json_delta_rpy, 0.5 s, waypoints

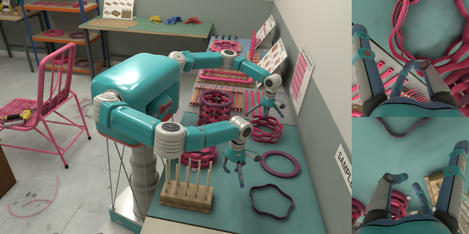R 515 -99 108, 0 1 -100, -77 -64 -1, 18, tips 0 -16 123, 94 0 110, 0 16 123, -94 0 110. L 532 436 74, 0 -1 -100, 34 -94 0, 0, tips 0 4 123, 94 0 111, 0 -6 123, -95 0 110. Base. Camera 679 -919 880, -39 74 -54, 88 47 2

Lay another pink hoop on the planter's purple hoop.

{"right": {"position": {"x": 93.5, "y": -17.8, "z": -41.2}, "rotation": {"roll": -0.1, "pitch": -0.1, "yaw": -12.5}, "thumb": {"thumb_x": 0.0, "thumb_y": -0.1, "thumb_z": 0.0}, "index": {"index_x": 2.1, "index_y": 0.0, "index_z": -2.0}, "middle": {"middle_x": 0.0, "middle_y": 0.3, "middle_z": 0.1}, "ring": {"ring_x": -2.1, "ring_y": 0.0, "ring_z": -2.0}}, "left": {"position": {"x": -0.1, "y": 0.0, "z": 0.1}, "thumb": {"thumb_x": 0.0, "thumb_y": -27.8, "thumb_z": -25.1}, "index": {"index_x": -10.0, "index_y": 0.0, "index_z": 7.2}, "middle": {"middle_x": 0.0, "middle_y": 36.0, "middle_z": -37.7}, "ring": {"ring_x": 10.4, "ring_y": 0.0, "ring_z": 7.5}}}
